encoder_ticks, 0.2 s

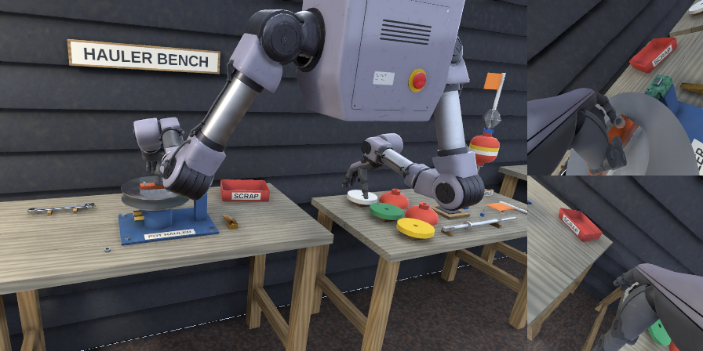R joints -27 6 129 3 -65 4, 331 -288 143, 0 0 -100, 100 0 0, 96, tips 15 -12 123, 26 105 124, 5 106 125, -16 106 122, -40 102 103. L joints 5 27 99 39 -68 -19, 501 379 154, 0 0 -100, -93 38 0, 11, tips 16 -28 108, 23 -65 110, 5 -44 74, -11 -40 66, -27 -38 60. Torso joints 578. Base. Camera -671 551 580, 86 -40 -31, -40 -92 8
1746,2121,3511,2084,1309,2098,96,15,-12,123,26,105,124,5,106,125,-16,106,122,-40,102,103,2099,2356,3180,2493,1279,1834,11,16,-28,108,23,-65,110,5,-44,74,-11,-40,66,-27,-38,60,578,0,0,2048

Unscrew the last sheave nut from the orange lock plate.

1746,2118,3511,2083,1309,2096,96,15,-12,123,26,105,124,5,106,125,-16,106,122,-40,102,103,2093,2320,3199,2413,1277,1908,11,16,-28,108,23,-65,109,5,-44,74,-11,-40,66,-27,-38,60,578,0,0,2048
